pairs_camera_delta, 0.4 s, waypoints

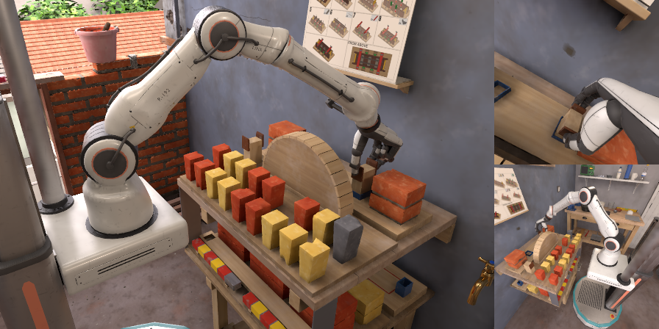R 371 5 1237, -7 83 56, 82 -27 51, 66, tips 22 23 176, 34 110 178, 9 110 178, -14 61 79, -31 59 72. Base. Camera 709, -1 -89 -46

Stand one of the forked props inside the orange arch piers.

position x=+0 y=+1 z=+1 grip=+7 thumb thumb_x=+0 thumb_y=-4 thumb_z=+0 index index_x=+0 index_y=+4 index_z=+0 middle middle_x=+0 middle_y=+4 middle_z=+0 ring ring_x=-1 ring_y=+0 ring_z=+0 little little_x=+1 little_y=-1 little_z=+1 | base forward=+0 left=+0 turn_left=+0.0
